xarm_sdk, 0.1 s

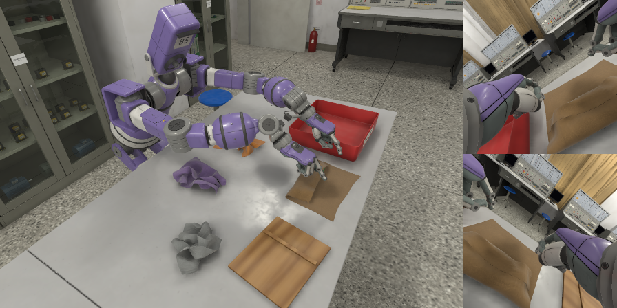R 791 -91 890, 19 0 -98, 98 1 19, 0, tips 33 79 95, 28 106 124, 5 41 64, -10 38 59. L 792 98 889, 19 1 -98, -98 -1 -19, 0, tips 33 -78 94, 28 -110 121, 6 -41 64, -10 -38 58. Base. Camera 1009 -853 1543, -45 67 -59, 84 54 -4
right.set_servo_cartesian([791.3, -90.5, 890.4, 168.9, 0.1, 90.6])
right.set_gripper_position(0)
right.move_thumb(33.1, 78.6, 94.6)
right.move_index(28.1, 106.4, 124.0)
right.move_middle(5.0, 40.7, 64.0)
right.move_ring(-10.0, 37.9, 58.9)
left.set_servo_cartesian([792.0, 98.3, 889.5, -168.8, 0.3, -89.4])
left.set_gripper_position(0)
left.move_thumb(33.1, -78.0, 94.2)
left.move_index(28.4, -109.7, 121.3)
left.move_middle(5.5, -40.6, 64.0)
left.move_ring(-9.7, -37.9, 58.4)
base.move(0.0, 0.0, 0.0)

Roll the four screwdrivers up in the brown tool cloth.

right.set_servo_cartesian([772.0, -102.2, 878.2, 171.4, 0.0, 90.6])
right.move_thumb(33.1, 78.3, 94.7)
right.move_index(28.4, 110.2, 121.8)
right.move_middle(5.0, 40.7, 63.9)
right.move_ring(-10.0, 37.9, 58.7)
left.set_servo_cartesian([775.1, 111.2, 878.4, -171.0, 0.0, -89.4])
left.move_thumb(33.1, -78.5, 94.0)
left.move_index(28.3, -109.7, 121.3)
left.move_middle(5.5, -40.6, 63.9)
left.move_ring(-9.7, -38.0, 58.3)
base.move(0.1, 0.0, 0.0)
